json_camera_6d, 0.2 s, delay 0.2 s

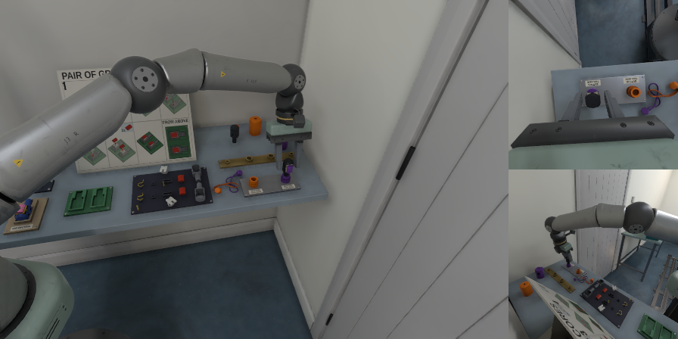R 92 -15 854, 2 91 42, -97 13 -22, 41. Base. Camera 617, 5 -75 -66
{"arm": {"position": [0.092, -0.015, 0.854], "rotation": [0.250, 0.400, -0.882, -0.968, 0.126, -0.217], "gripper": 0.041}, "base": [0.000, 0.000, 0.000]}

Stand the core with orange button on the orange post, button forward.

{"arm": {"position": [0.070, -0.064, 0.853], "rotation": [0.174, 0.474, -0.863, -0.985, 0.102, -0.143], "gripper": 0.041}, "base": [0.000, 0.000, 0.000]}
